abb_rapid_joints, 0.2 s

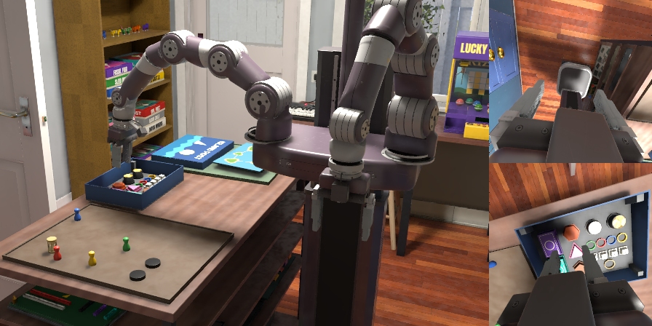R joints 95 53 17 65 0 37 -2, 10 -720 109, -2 -13 -99, -100 6 1, 42. L joints -14 14 27 105 0 35 14, 400 104 213, 0 0 -100, 0 -100 0, 94. Torso joints 794. Base. Camera 1451 322 738, -87 -36 -34, -39 92 2
T_ROB_R: MoveAbsJ [95.3,53.5,17.1,65.2,-0.3,36.6,-1.8], vmax, fine, tool0;
T_ROB_R: g_MoveTo 41.8;
T_ROB_L: MoveAbsJ [-13.7,13.6,27.0,104.7,0.0,34.8,13.7], vmax, fine, tool0;
T_ROB_L: g_MoveTo 94.0;
Set_torso [794.1];
Set_base [0.0,0.0,0.0];

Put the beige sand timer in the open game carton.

T_ROB_R: MoveAbsJ [88.9,50.3,19.4,69.0,-0.5,33.4,2.8], vmax, fine, tool0;
T_ROB_L: MoveAbsJ [-13.7,13.6,27.0,104.7,0.1,34.8,13.6], vmax, fine, tool0;
